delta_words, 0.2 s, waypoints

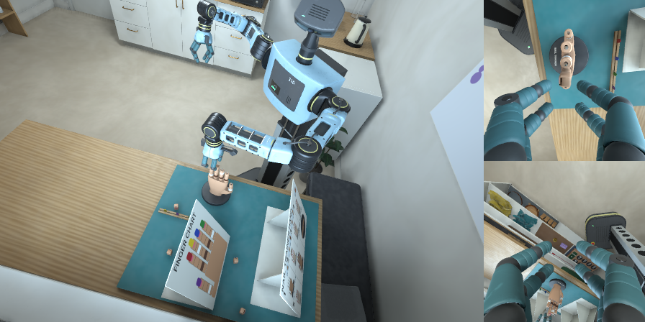R -102 703 1168, -8 98 -20, 90 15 40, 31, tips 19 -24 131, 19 24 131, -19 23 131, -19 -24 131. L 6 806 599, 4 100 6, -33 7 -94, 32, tips 18 24 131, 19 -24 131, -19 -24 131, -19 24 131. Base. Camera 1051, 12 79 60, 99 -15 0

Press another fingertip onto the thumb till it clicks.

R right 0 tipaway 0 open 1t500499500i500500500m500500500r500500500 L left 1 up 26 tipaway 0 close 1t500500500i500500500m500500500r500500500 B500500500
